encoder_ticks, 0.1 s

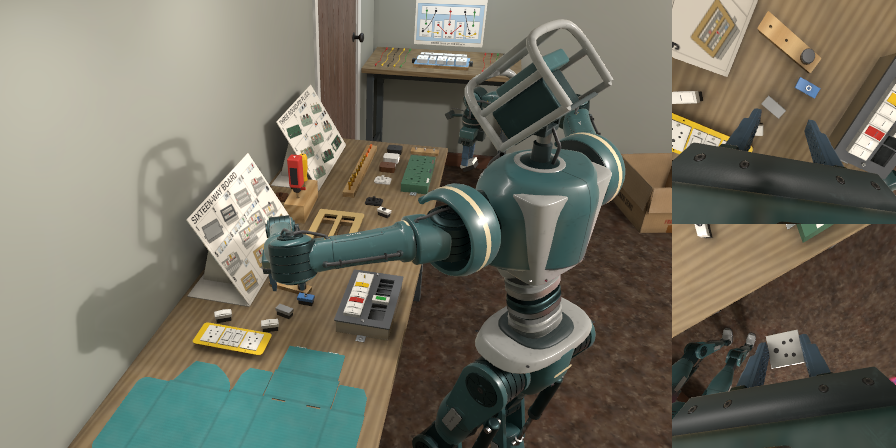R joints 98 51 -105 69 -82 82 -10, 555 -393 213, 2 1 -100, 43 -90 0, 44. L joints 91 71 -112 99 -91 57 -8, 457 369 107, 16 -14 -98, -59 -81 2, 62. Torso joints 470. Base. Camera -600 961 1047, 69 -49 -53, -59 -81 -2
3167,2632,851,2827,1119,2986,1937,44,3079,2853,776,3178,1017,2699,1954,62,470,0,0,2048

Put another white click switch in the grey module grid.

3167,2631,851,2827,1118,2986,1937,30,3042,2838,804,3024,1097,2662,1837,62,470,0,0,2048
